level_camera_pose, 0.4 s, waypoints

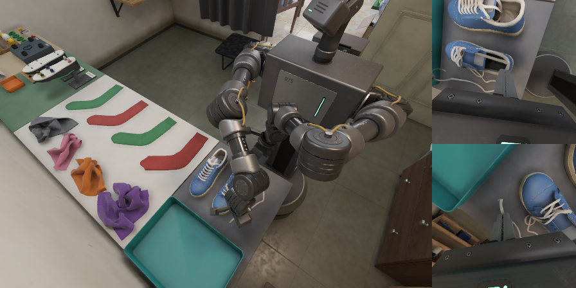R 47 814 208, 0 100 0, -42 0 91, 1. L 122 780 448, -36 93 -5, 56 26 79, 0. Base. Camera 920, -4 83 56, 100 4 0
R512703302500600500458500591001 L530695362464593495556526579000 B500500500

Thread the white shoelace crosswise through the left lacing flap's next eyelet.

R512703302500600500458500591000
